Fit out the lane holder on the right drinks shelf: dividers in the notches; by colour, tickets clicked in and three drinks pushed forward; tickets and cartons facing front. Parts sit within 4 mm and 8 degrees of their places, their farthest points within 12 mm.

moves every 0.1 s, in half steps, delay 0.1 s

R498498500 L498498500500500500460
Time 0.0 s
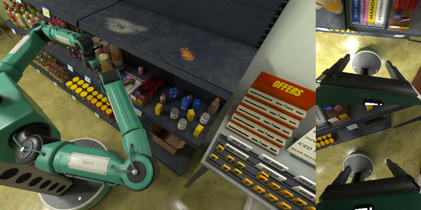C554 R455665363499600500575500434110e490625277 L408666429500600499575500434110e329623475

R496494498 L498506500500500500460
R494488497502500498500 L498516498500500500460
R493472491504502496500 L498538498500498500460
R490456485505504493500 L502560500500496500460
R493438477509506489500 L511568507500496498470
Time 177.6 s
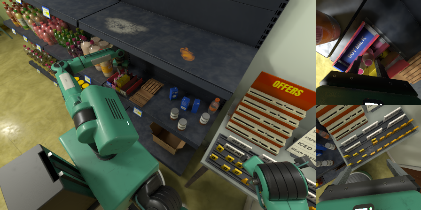C554 R587640278535591523555500416110e583643191 L433710482500600500599500490043e360656425

L511452489
L526470475500500500522e509492507
L544486457
L564496437
L580500423
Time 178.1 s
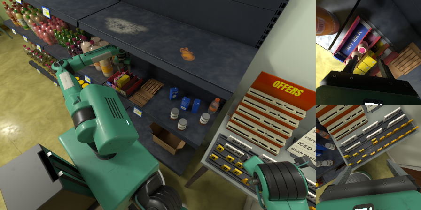C554 R587640278535591522555500416110e583643191 L443703473500600500599500490065e363655427

L591498414e541506528
L593498410e554504531
L593496410e564506533
L593498410e572504535
L595498409e578508534
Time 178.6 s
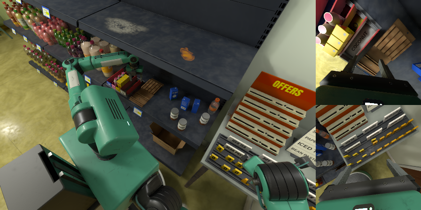C554 R587640278535591523555500416110e584643191 L468704450500600500599500490065e377656435

L595498409e588510533
L595500409e596512530
L593498410500498500500e607508527
L593498410
L593498410
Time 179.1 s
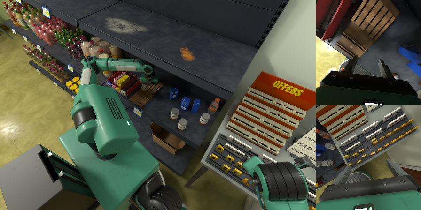C554 R587640278535591523555500416110e583643191 L494704426499600500600501491065e404659443

L595496409
L593498410e625504499
L591500412e624498491
L589498412
L582498421
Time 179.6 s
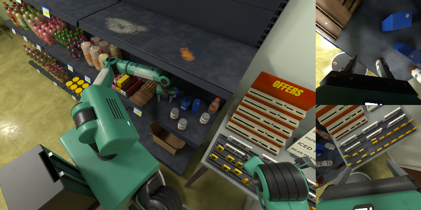C554 R587640278535591523555500416110e583643191 L520703402499600500600501491065e438659442

L567498435
L547500453
L527498473
L511498487
hold
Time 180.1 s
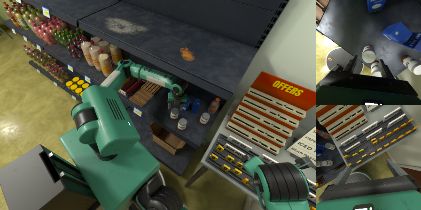C554 R587640278535591523555500416110e584643191 L532703391499600500600501491065e454660437

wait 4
L496500502
hold
hold
hold
L498506500500498498500
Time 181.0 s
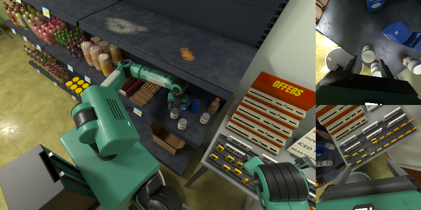C554 R587640278535591523555500416110e583643191 L532704391499600500600501491065e453660438

L498518500
L498536500
L498548500
L498540500
L498524500
